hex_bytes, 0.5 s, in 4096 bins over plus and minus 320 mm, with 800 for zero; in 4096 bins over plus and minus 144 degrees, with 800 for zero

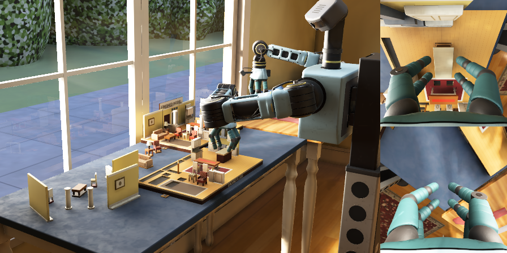R 313 470 2223, 0 100 0, -25 0 97, 16, tips 19 -17 131, 19 16 131, -19 16 131, -19 -17 131. L 145 606 1898, -1 100 0, 84 0 -54, 45, tips 19 30 130, 19 -30 131, -19 -31 131, -19 31 131. Base. Camera 671, 0 27 96, 100 -1 0

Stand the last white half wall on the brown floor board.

800800800800800800D918008008008008008008008008008008008008007FF6D1800800800970800804806800800800800800800800800800800800800
